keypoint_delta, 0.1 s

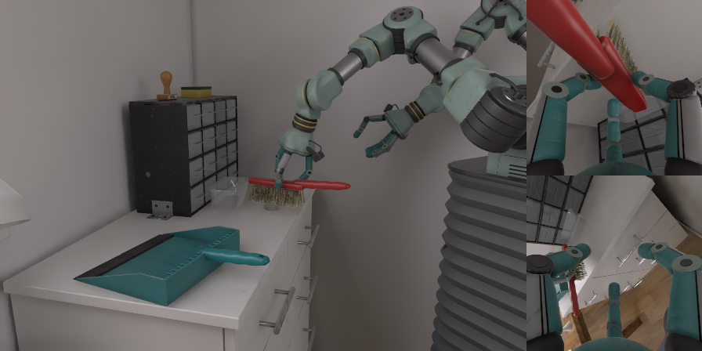R 308 198 1217, -77 62 17, 60 79 -14, 68, tips 0 -42 146, 36 21 146, -36 21 146. L 56 262 1054, -29 94 19, -49 3 -87, 39, tips 0 33 147, 21 -13 145, -21 -13 145. Camera 357, 0 23 97, 100 0 0

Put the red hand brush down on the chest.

R500500500497496501503503500t500500500i500500500m500501500 L501499508507499512493500486t500483495i497512496m500511498
